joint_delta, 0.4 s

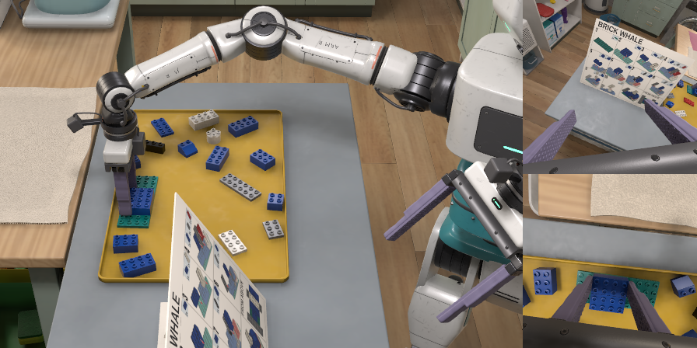R joints -42 107 9 49 -57 74 24, 344 -729 31, -1 0 -100, -89 -46 1, 63. L joints 108 21 -75 86 96 -73 43, 541 -53 323, 38 -53 -76, -51 -81 30, 128. Torso joints 342. Base. Camera 1401 172 1185, -68 -38 -62, -49 87 1

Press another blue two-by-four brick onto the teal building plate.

R510500497500497505501514 L500501500501500500500500 B500500500
